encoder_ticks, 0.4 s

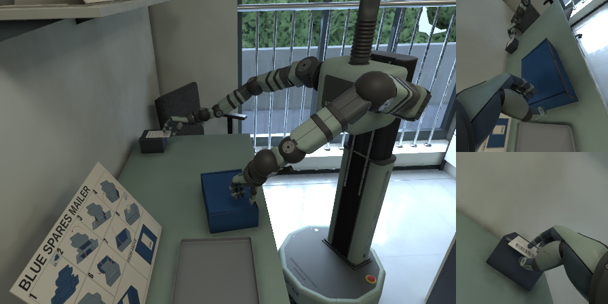R joints 42 65 105 50 -24 -7 -72, 603 -592 80, 69 4 -72, 69 -33 64, 13, tips 13 22 104, 13 58 105, 5 36 63, -8 34 56. L joints 115 18 24 77 -10 -39 -81, 566 104 133, 0 0 -100, -14 99 0, 30, tips 12 -18 105, 17 -60 105, 3 -61 106, -10 -61 102. Torso joints 732. Base. Camera 937 728 693, -39 -78 -48, -89 46 -2
2528,2792,3241,2622,1772,1966,1229,13,13,22,104,13,58,105,5,36,63,-8,34,56,3358,2251,2320,2920,1929,1606,1124,30,12,-18,105,17,-60,105,3,-61,106,-10,-61,102,732,0,0,2048

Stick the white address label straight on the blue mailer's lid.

2541,2785,3240,2606,1783,1956,1229,6,13,27,104,13,52,105,5,36,63,-8,34,56,3358,2251,2320,2920,1929,1606,1124,30,12,-18,105,17,-61,105,3,-61,106,-10,-61,102,732,0,0,2048
